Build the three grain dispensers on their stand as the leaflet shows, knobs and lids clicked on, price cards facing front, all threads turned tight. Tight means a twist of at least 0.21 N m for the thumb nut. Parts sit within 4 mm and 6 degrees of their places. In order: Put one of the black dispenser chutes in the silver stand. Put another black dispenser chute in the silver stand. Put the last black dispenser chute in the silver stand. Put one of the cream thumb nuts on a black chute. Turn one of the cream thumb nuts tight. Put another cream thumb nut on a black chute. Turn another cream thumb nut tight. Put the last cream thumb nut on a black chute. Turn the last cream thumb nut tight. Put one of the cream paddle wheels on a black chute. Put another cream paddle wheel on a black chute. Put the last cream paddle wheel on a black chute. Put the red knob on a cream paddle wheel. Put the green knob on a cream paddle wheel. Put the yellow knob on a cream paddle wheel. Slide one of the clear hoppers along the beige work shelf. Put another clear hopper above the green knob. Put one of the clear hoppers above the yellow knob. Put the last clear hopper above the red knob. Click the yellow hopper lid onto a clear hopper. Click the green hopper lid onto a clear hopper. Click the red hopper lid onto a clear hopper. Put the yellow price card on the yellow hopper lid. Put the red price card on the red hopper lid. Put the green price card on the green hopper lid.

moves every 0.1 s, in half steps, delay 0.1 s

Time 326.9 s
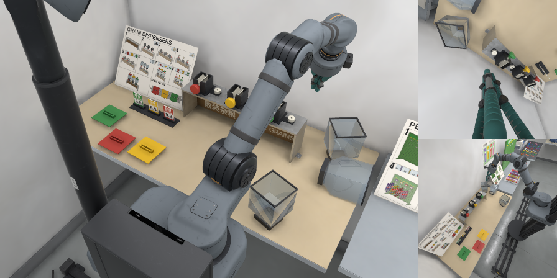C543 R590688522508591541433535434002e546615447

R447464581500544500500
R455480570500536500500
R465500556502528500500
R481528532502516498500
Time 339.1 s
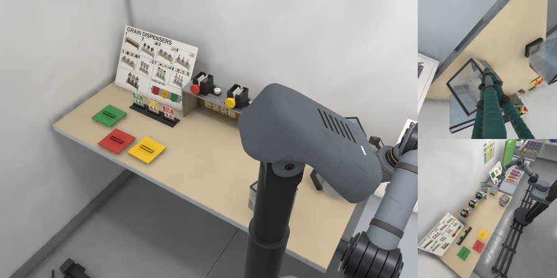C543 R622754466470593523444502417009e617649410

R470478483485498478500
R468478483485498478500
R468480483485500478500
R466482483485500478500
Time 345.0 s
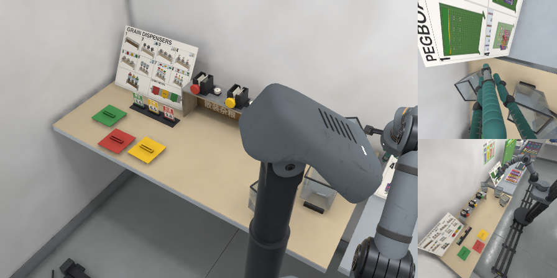C543 R652731480524586544531536412030e612638401

hold
hold
hold
B500503500
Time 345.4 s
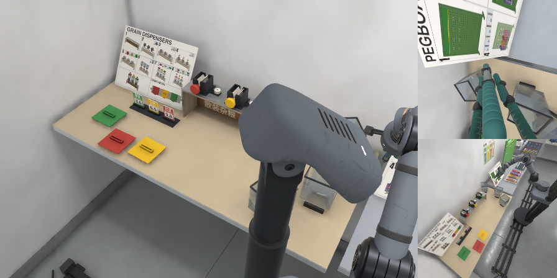C543 R652731480524586544531536412030e613638401

B500512500
B500524500
B500537500
B500547500
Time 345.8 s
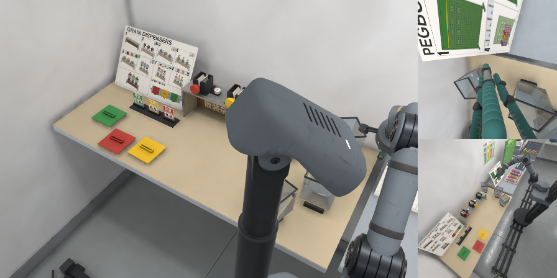C543 R647731483524586544531537412030e609638403

B500555499
B500560499
B500562500
B500562500
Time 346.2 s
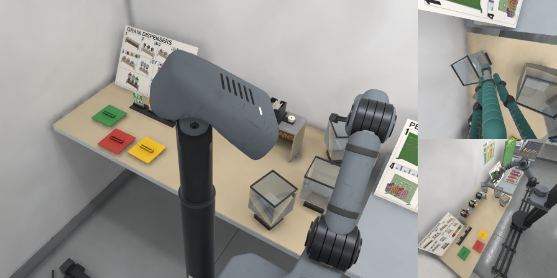C543 R623731499524586544531536412030e583638420

B500559500
B500554500
B500545500
B500536499
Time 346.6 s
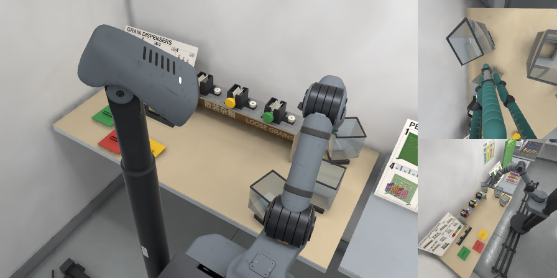C543 R604731511524586544531536412030e567638430

R502500498500500502500 B500524499
B500511500
hold
hold
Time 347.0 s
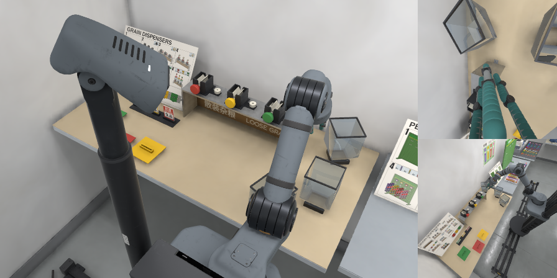C543 R597731516524587544531536412030e558638437

hold
hold
hold
hold
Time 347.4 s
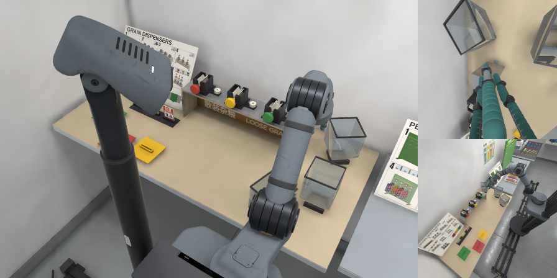C543 R598731516524587544531536412030e558638437

hold
R527508508503488505500
R555516514507476507500
R577522515508470511500
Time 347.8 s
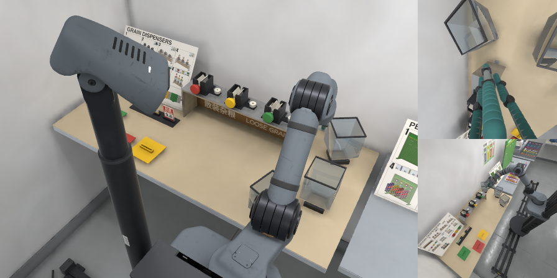C543 R601732517520587546535537414030e561640436

R578522520510466514500
R566518520510468512500
R552514516509474509500
R531506509505486505500
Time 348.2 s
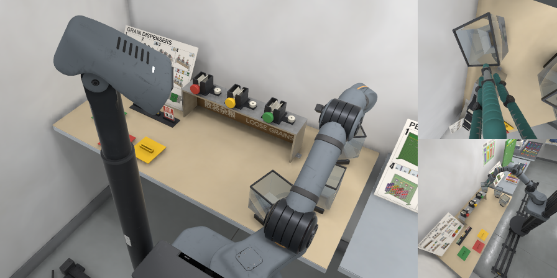C543 R616737520502585553550545426030e581654435

hold
hold
R498500500502500500500
hold
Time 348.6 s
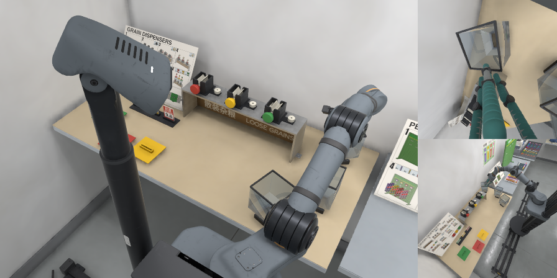C543 R619737521498584554552547429030e586660435

hold
hold
hold
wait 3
R500498502
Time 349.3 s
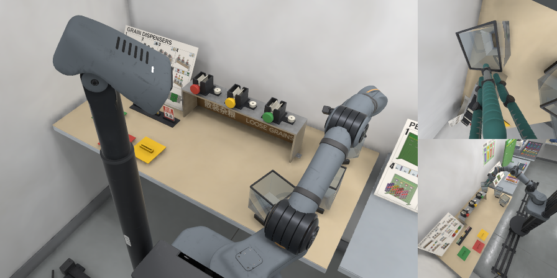C543 R619737520498584554552547429030e586660435

hold
hold
hold
R499520510
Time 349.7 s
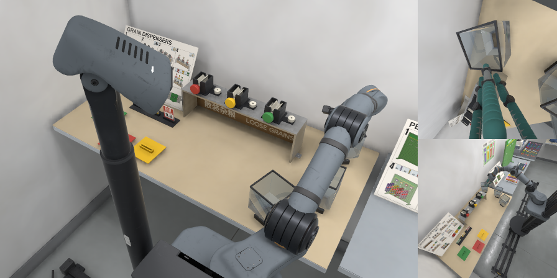C543 R619737521498584554552547429030e586660435

R497538520500500498500
R496544526
R498536524
R500520512
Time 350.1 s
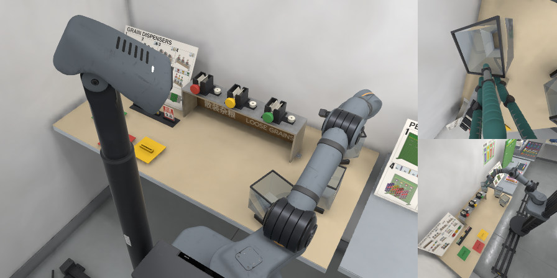C543 R618745525499584554553547429030e586665439

R499506504
hold
R500498500500502500470
R500500500
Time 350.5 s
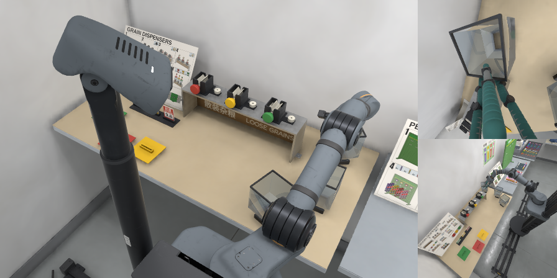C543 R618746526499584554553547429030e586667440

hold
hold
hold
hold
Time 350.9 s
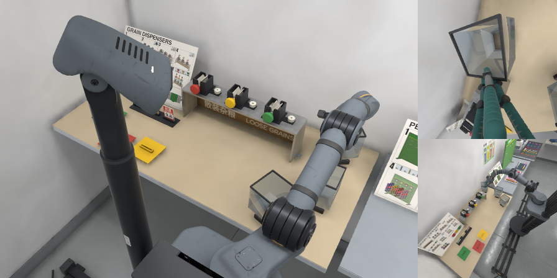C543 R618746526499584554552547429010e586667440

hold
hold
hold
hold
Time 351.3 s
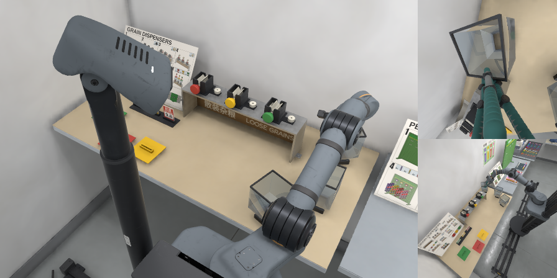C543 R619746526500584554552546429009e585667440

R500488500
R500476500
R502470500
R500470500
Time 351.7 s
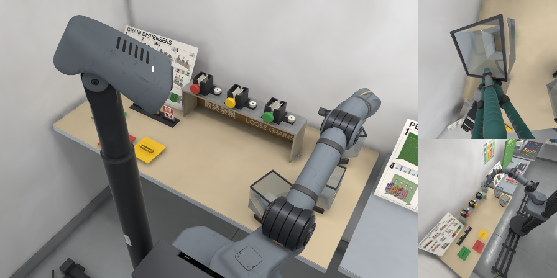C543 R619743526499584554552547428009e585666440

R500480500
hold
hold
hold
R500492500
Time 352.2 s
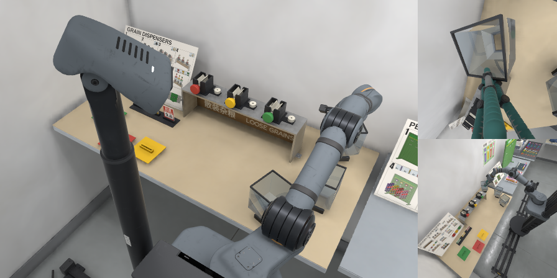C543 R618740526499584554552547428009e585665440

R500482500e500484498
R500472500e500470498
R500464500e500462498
R500456498e500456498
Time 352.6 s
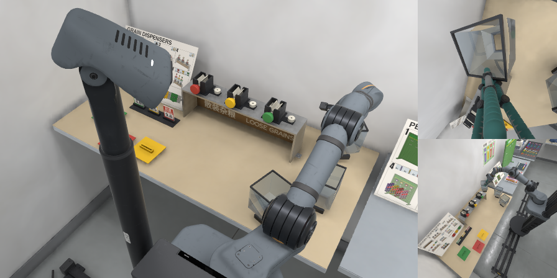C543 R618737526499584554552547429009e585661440

R502446498e498450498
R500442500e498448500
R500446500e498450500
R500452500e498452500
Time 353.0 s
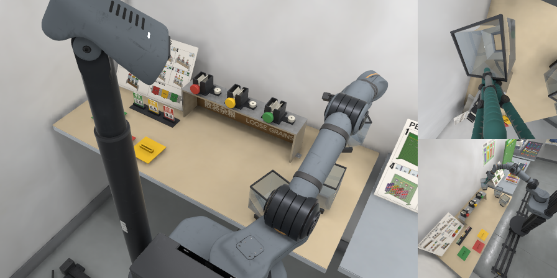C543 R618726526499584554552547429009e585651439

R500456500502500498500e500454498
R500458500e500458498
R500464498e500464500
R502468500e500468502
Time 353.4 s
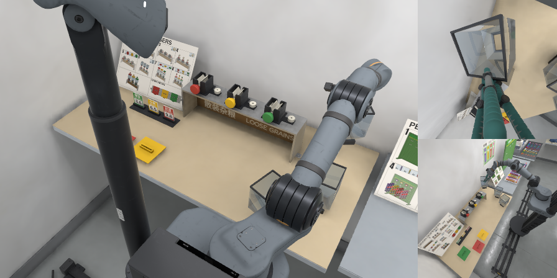C543 R618715526499584555552547429009e585640439

R500466500e502466502
R500462500e500464500
R500464500e500466502
R500466498e500466502
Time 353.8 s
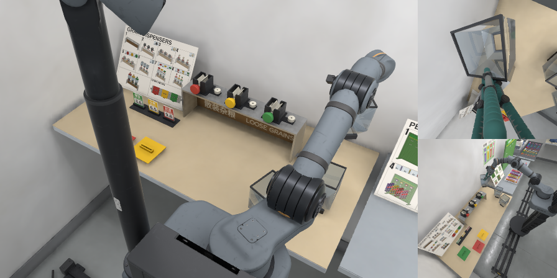C543 R618709526499584555552547429009e585634439

R500466500e502466500
R500464500e500464500
R500466500e500466502
R500468498e502466500
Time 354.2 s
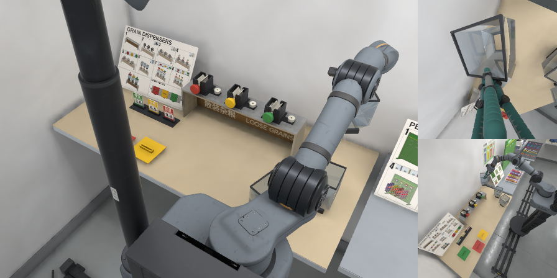C543 R618702526499584555552547429009e585627439

R500462500e502462502
R500458500e500460502
R500460500e500464502
R500464500e500466502
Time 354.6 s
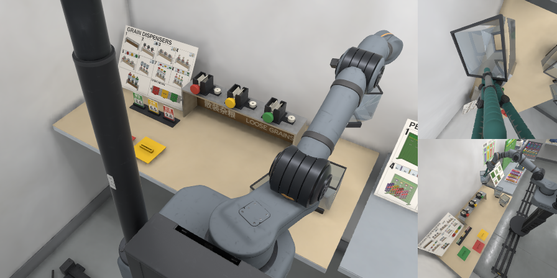C543 R618694526499584555552547429009e585619439

R500468498e500466500
R500470498e502468500
R500474500e502470502
R500482500e502476502
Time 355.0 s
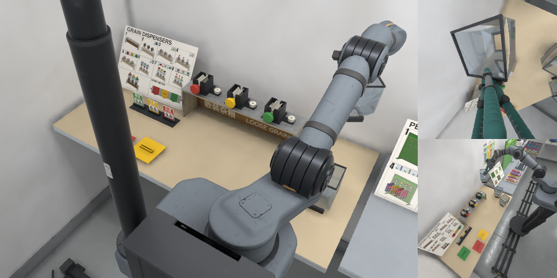C543 R618687526499584555552547429009e585612439

Re502488500
hold
hold
hold
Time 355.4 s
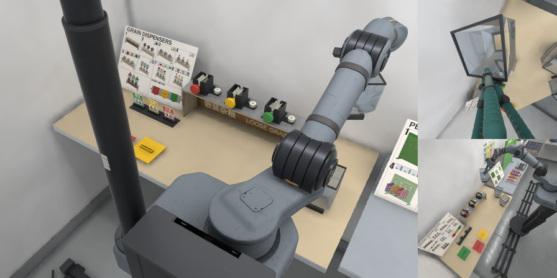C543 R619686526499584555552547429009e585610439

R468494513500508498500
R435494529500516498500
R405494540498520498500
R398494544498524498500
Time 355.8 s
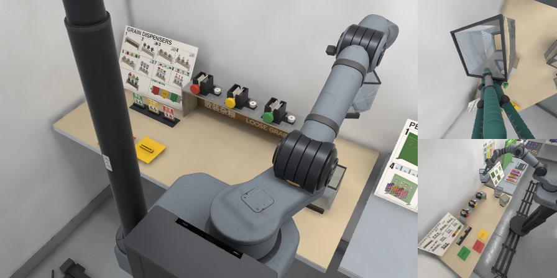C543 R612685529503583555548548426009e580606441

R396494545498526498500
R400494544499526496500
R398494545501526496500
R396494545500526498500
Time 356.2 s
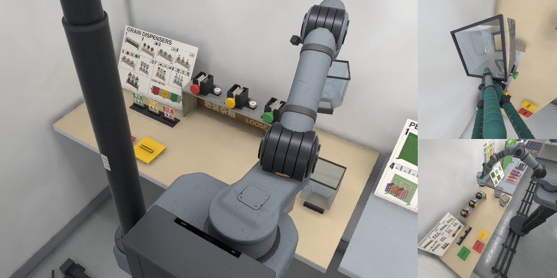C543 R590684539514584553533546418009e560599450

R396494545500526498500
R400494544499526496500
R407496541501524496500
R417502538501522496500
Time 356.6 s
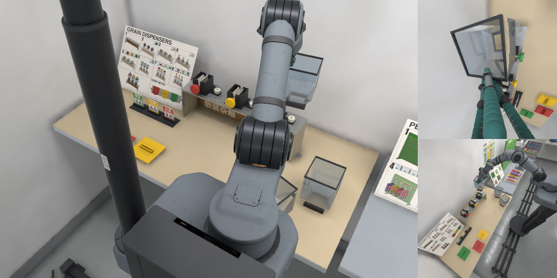C543 R565684550525584548515545412009e534601461

R439516529501518496500
R459526520501514496500
R482518510
R496504501502502500500
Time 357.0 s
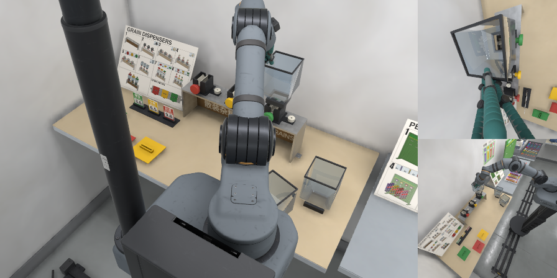C543 R553687556532584544505545411009e524609466

hold
hold
hold
R498498500498500498500
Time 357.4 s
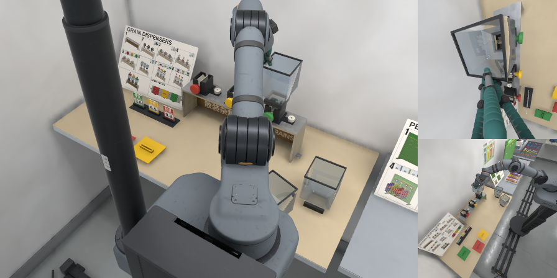C543 R553688556532584545504546411009e524609467

hold
hold
hold
hold
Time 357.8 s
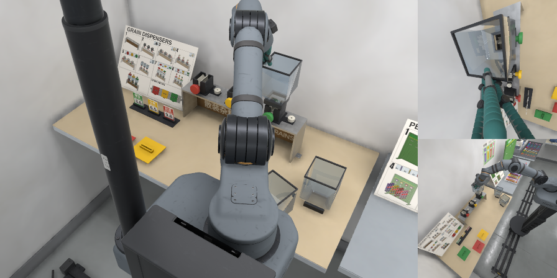C543 R553688556532584544504545411009e524609467

R500504502
R499508504500498500500
R500512502
R500514500
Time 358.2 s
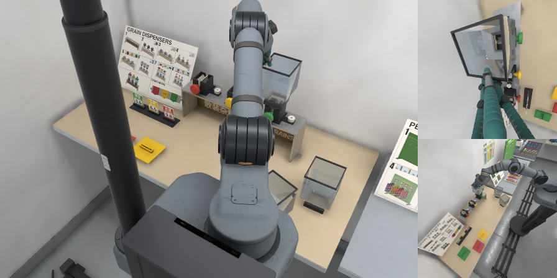C543 R553689557532584544504545411009e524610467

R500516498
R498516498
R498516500
R500516500
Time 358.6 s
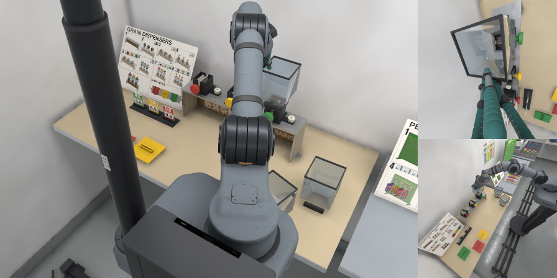C543 R553693557531584545505546411009e524612468

hold
hold
hold
R500502500500500500519
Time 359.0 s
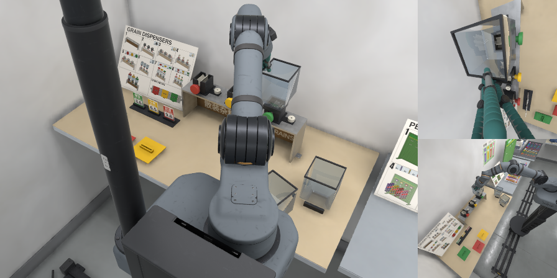C543 R553695557531584545505546411009e524613468

hold
hold
hold
hold
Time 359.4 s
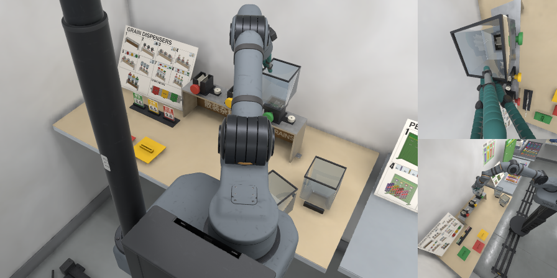C543 R553695557531584545505546411022e524613468

hold
hold
hold
R488472484
R477442466500500500503
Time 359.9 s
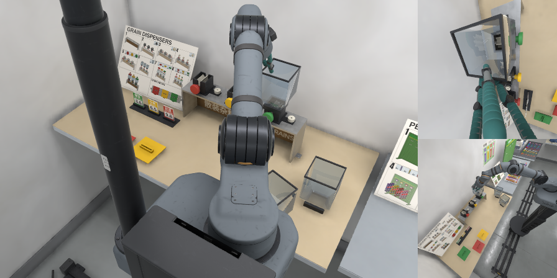C543 R553695557531584545505546411028e524613468

R469436453
R466450446498498502500
R464474440495494505500
R468496432495490509500
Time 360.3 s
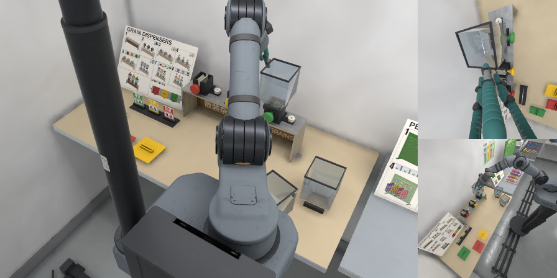C543 R546683548531584546505546412031e520597461

R490516430495488509500
R517530428494488511500
R545546430492486513500
R567558431490482515500
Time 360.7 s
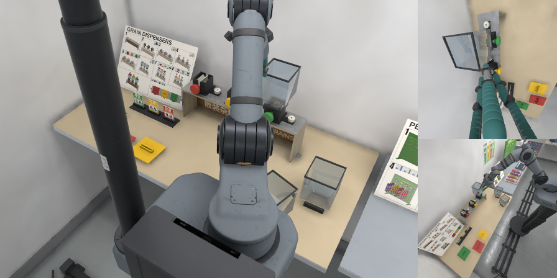C543 R544685533521586546510544411031e523587452

R580564435490482515500
R584562440492482515500
R582562439492482515500
R580560439492482515500
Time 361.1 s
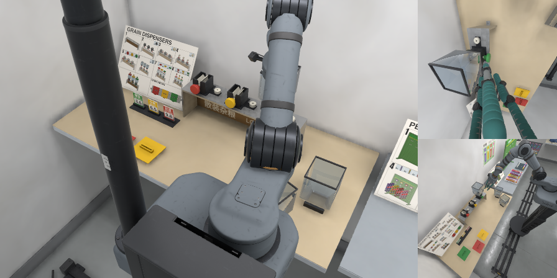C543 R560698520508591542518540410031e545589448

R578558441492480515500
R580558441492480515500
R579560443492482515500
R581560443490482515500
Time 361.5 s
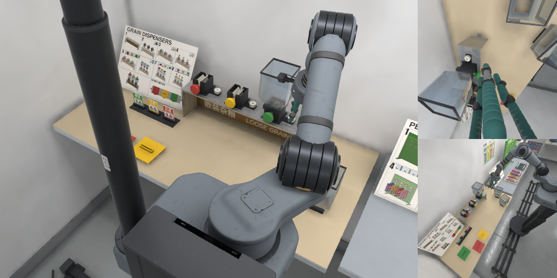C543 R579713504493594534528535411031e572604440

R584558442490482513500
R582558441490482511500
R580558441490484511500
R575556444491484509500
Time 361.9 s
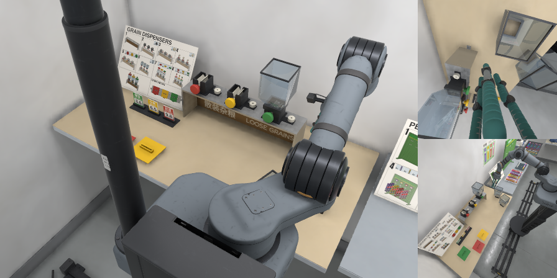C543 R595724493481595526536531412031e586615437

R566548453491486507500
R550538465493490505500
R527522480
hold
